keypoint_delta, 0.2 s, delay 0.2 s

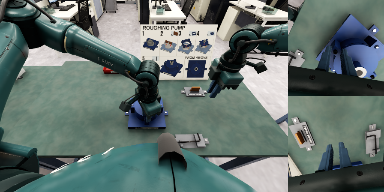R 271 342 318, 0 100 0, 0 0 -100, 14. L 11 409 250, 0 100 -1, -42 1 91, 22. Base. Head 10 49. Camera 488, 0 75 66, 100 0 0

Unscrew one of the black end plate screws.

R500500500 L500500500514500482486500519 B500500500 E500500
